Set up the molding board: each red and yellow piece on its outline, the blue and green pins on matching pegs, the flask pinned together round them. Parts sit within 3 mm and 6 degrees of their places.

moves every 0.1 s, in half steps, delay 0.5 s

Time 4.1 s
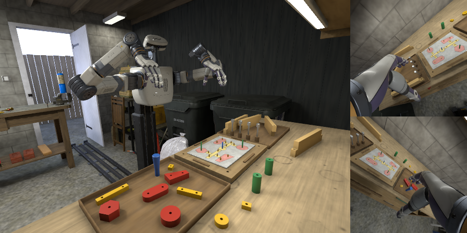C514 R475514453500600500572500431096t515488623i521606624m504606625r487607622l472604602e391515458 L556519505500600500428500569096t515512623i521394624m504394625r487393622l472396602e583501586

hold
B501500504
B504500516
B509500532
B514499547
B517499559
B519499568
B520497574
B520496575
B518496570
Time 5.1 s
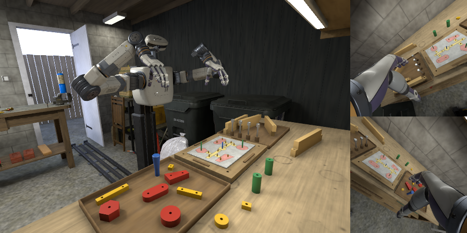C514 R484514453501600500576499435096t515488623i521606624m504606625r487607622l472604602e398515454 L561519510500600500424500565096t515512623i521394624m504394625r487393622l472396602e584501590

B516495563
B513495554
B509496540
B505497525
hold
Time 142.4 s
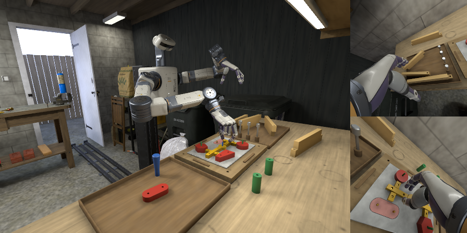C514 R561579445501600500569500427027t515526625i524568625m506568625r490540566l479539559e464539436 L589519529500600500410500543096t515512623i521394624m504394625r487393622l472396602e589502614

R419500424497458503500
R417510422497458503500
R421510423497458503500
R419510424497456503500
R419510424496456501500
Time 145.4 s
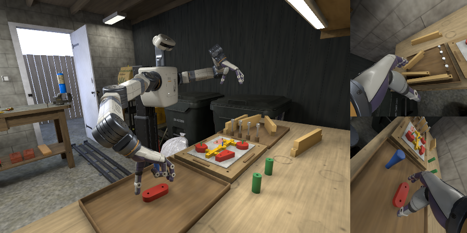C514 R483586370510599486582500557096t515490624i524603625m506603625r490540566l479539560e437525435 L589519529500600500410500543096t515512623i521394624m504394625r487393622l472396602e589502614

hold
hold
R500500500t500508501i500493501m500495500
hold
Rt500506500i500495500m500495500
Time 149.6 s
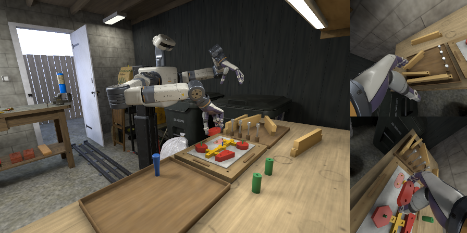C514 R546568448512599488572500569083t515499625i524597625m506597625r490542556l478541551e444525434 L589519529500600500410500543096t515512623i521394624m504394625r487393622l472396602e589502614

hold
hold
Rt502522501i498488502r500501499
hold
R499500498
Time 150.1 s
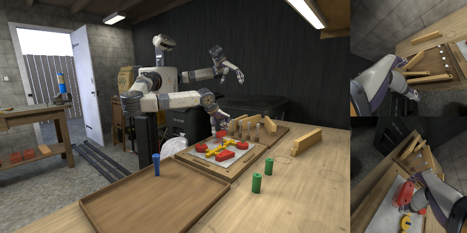C514 R556579460512599488571500570083t515499625i524597625m506597625r490542556l478541551e455532434 L589519529500600500410500543096t515512623i521394624m504394625r487393622l472396602e589502614

R499502498
R499506498499498498500
R500508500
R498510501500500500500
R498510501t500522500i499488501
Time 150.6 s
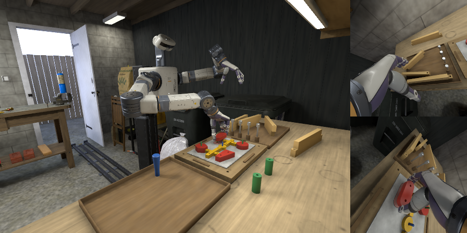C514 R556581460512599488571500570083t515499625i524597626m506597625r490543556l478541551e455533434 L589519529500600500410500543096t515512623i521394624m504394625r487393622l472396602e589502614

R500510500
R500512500
R500512500
R500510500
R502508499
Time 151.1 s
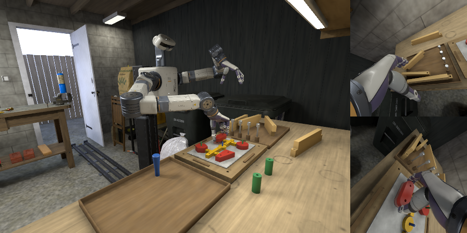C514 R556582460513598488570500571083t516499625i523596626m506597625r490543556l478541551e455533434 L589519529500600500410500543096t515512623i521394624m504394625r487393622l472396602e589502614

R500506500
hold
hold
Rt500517501i499491501m501492500
R500502500t500506500i500497500m500497500
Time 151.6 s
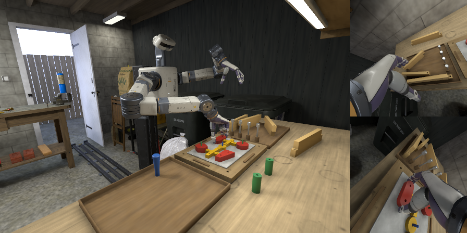C514 R556585460512599488571500571083t515499625i524596626m506597625r490543556l478541551e455534434 L589519529500600500410500543096t515512623i521394624m504394625r487393622l472396602e589502614

R502500499t500499500i500501500m500501500
Rt500497500i500503500m500503500
Rt500496500i500502501m500505500
R501498502t500493499i500506499m500506500r500498504l500499504
R501490502t500495499i500503499r500499503l500499503
R500482500i500502499r500498506l501498505
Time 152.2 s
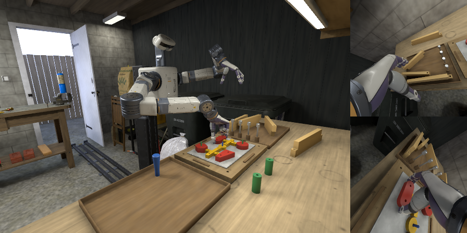C514 R556585460513598488571500571085t515497624i524597625m506597625r490543556l478541551e455534435 L589519529500600500410500543096t515512623i521394624m504394625r487393622l472396602e589502614

R500474500i500501500r500499504l500500503
R500474500l500500503
R500484500r500500502
Rr500500502l501500502
Rr500500502
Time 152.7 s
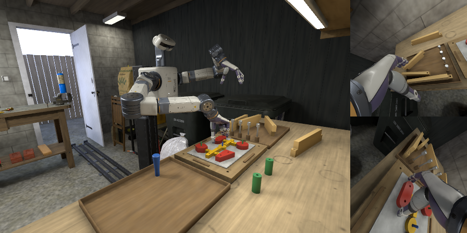C514 R556584460512598488571500571096t515490623i524603625m506604625r490541559l478540554e455534434 L589519529500600500410500543096t515512623i521394624m504394625r487393622l472396602e589502614

R500500500r500500502
Rr500500502l500499501
R500494500t500516501i500489500m500488500
R499482498
R508474483500508500500t500513501i500490500m500488500
R521470458501520502500t500512500i500489500m500488500
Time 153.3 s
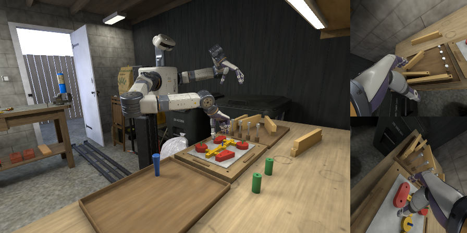C514 R556580460512598488571500571096t515490623i524604625m506604625r490540565l479540558e455533434 L589519529500600500410500543096t515512623i521394624m504394625r487393622l472396602e589502614

R535476434503532503500t500506500i500488500m500488500e522488498
R544484414506538505500t500505500i500491500m500495500
R547492405507542504500t500503500m501496500
R549494402507544504500t500505500r500500499
R549494404505546503500t500501500m500498500r499500500
R547494405505546503500r499500500
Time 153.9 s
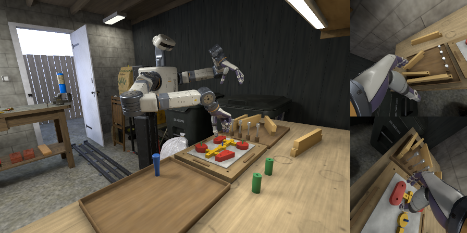C514 R558576457511599487575500566065t515508625i524588626m506588625r490540566l478539559e456532434 L589519529500600500410500543096t515512623i521394624m504394625r487393622l472396602e589502614

R547494403506546500500r500500501
R549494402506546500500
R548496401506546500500
R549496402506544500500
R544502408504542499500
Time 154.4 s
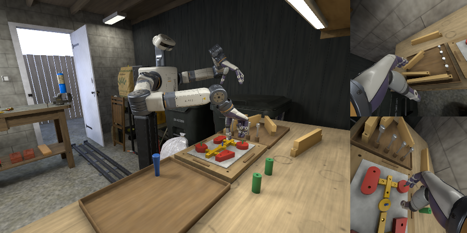C514 R569573434503600491594500535049t515515625i524579626m507580625r490540566l478539559e465531434 L589519529500600500410500543096t515512623i521394624m504394625r487393622l472396602e589502614

R542510417504538499500
R530520439502528499500
R516526470500514500500
R504524491
R499514498498502499500
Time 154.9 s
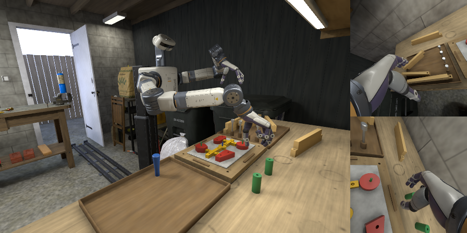C514 R581572409500600498600500496051t515514625i524579626m506580625r490540567l478539559e481531437 L589519529500600500410500543096t515512623i521394624m504394625r487393622l472396602e589502614

hold
R500500500
hold
Rt500505500i500495500m500495500
R498508501
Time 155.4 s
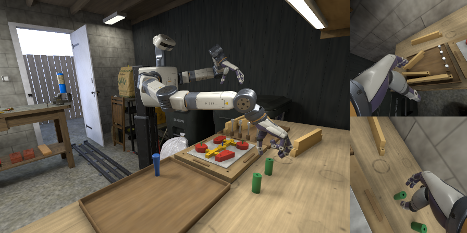C514 R587576397499600501597501476051t515514625i524579626m506580625r490540567l478539559e494530442 L589519529500600500410500543096t515512623i521394624m504394625r487393622l472396602e589502614

R498518501t500505500i500494500m500495500e499500498
R498532501t500505500i500494500m500495500
R500540500t500505500i500494500m500495500
R501540502t500505500i500493500m500495500
R502528499t500505500i500493500m500495500
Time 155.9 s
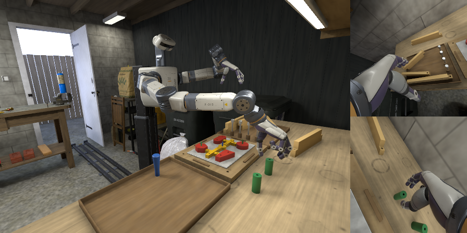C514 R587577397500600500597500476045t515516625i524577626m506577625r490540567l478539559e493530442 L589519529500600500410500543096t515512623i521394624m504394625r487393622l472396602e589502614

R500514500t500505500i500493500m500495500
Rt500505500i500493500m500495500
Rt500506500i500493500m500495500
Rt500503500i500493500m500495500
Rt500505499i499496499m500498499r500500499
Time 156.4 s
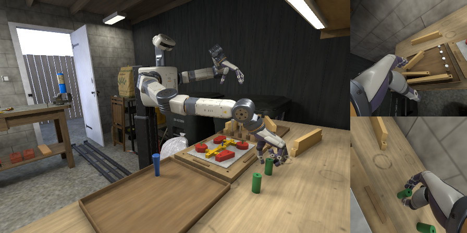C514 R587585397500600500597500476029t515524625i524567626m506569625r490540567l478539559e493533443 L589519529500600500410500543096t515512623i521394624m504394625r487393622l472396602e589502614

Rt501512496i498494497m500496497r500500498l501500499
Rt502520493i498492496m500493496r500500497l501500497
Rt502521493i498490496m500492496r500500497
Rt502519494m500491497r500500497l501500497
Rr500500497
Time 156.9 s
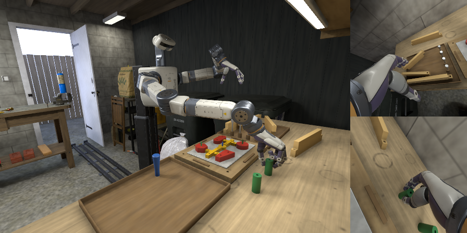C514 R587586397500600500597500476018t515528625i524558627m506563626r490540566l478539559e493533443 L589519529500600500410500543096t515512623i521394624m504394625r487393622l472396602e589502614

Rr500500497l501501498
Rr500500497l500500498
hold
R500492500r500501497l500500498
R500480500
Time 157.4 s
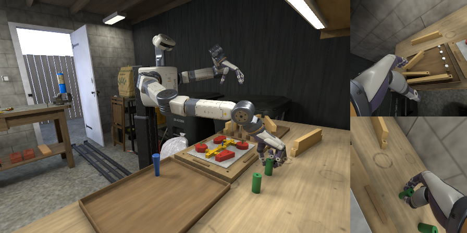C514 R587586397500600500597500476016t515530624i524559626m507563625r490540562l479539556e493534443 L589519529500600500410500543096t515512623i521394624m504394625r487393622l472396602e589502614

R499460504500498500500
R497438511r499501499l500501499
R493432533500494500500
R486446567500490500500
R479466594499484498500r500501499l500501499
R476474605499482498500e435494477
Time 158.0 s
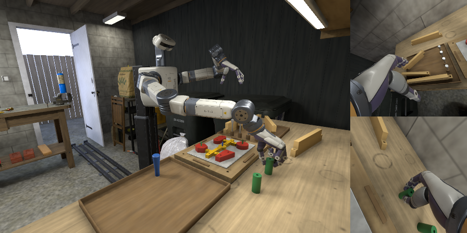C514 R587585397500600500597500476016t515530624i524559626m507563625r490541558l479540552e493533443 L589519529500600500410500543096t515512623i521394624m504394625r487393622l472396602e589502614

R476478605499482498500e443494483
R478476602499484498500
R479480600500484500500
R481482593502484499500
R485492571502488499500
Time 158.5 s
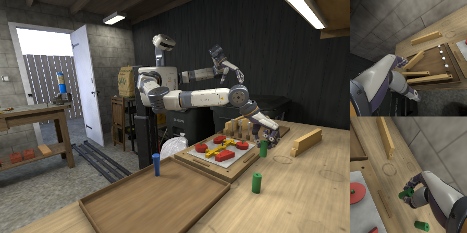C514 R585571409501600499598499483016t515530624i524559626m507563625r490542557l478541551e483530438 L589519529500600500410500543096t515512623i521394624m504394625r487393622l472396602e589502614

R490504543502492499500
R495510520
R500508506
hold
hold
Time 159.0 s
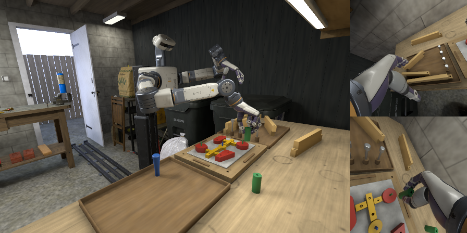C514 R579566434503600498600497497016t515530624i524559626m507563625r490542556l478541551e472529435 L589519529500600500410500543096t515512623i521394624m504394625r487393622l472396602e589502614

hold
R500502500
R500504500
R500508500498500499500
R498510501
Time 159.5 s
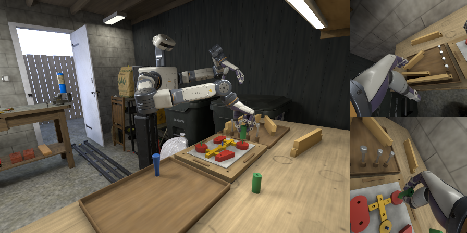C514 R578567440503600498600497501016t515530624i524559626m507563625r490542556l478541551e471530435 L589519529500600500410500543096t515512623i521394624m504394625r487393622l472396602e589502614

R498510501
R499510498
R501510498
R500510500
R500510500
R500510500
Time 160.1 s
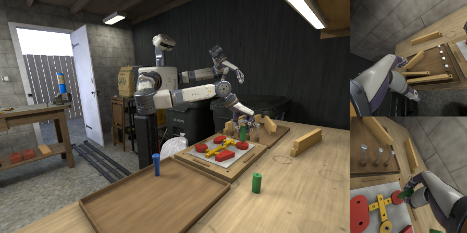C514 R578568440504600497600497501016t515530624i524559626m507563625r490542556l478541551e470530435 L589519529500600500410500543096t515512623i521394624m504394625r487393622l472396602e589502614

R500510500t503518494r500501500
R500510500
R500510500
R500510500
R501508502
